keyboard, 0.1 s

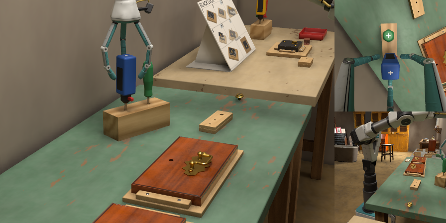R -109 411 1473, 0 100 0, 18 0 -98, 70, tips 0 -41 199, 36 21 200, -35 21 199. Base. Camera 1428, 0 33 94, 100 -1 0

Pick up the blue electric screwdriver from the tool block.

> f3 x5 thumb 0 3 0 index -2 -1 0 middle 2 -1 0
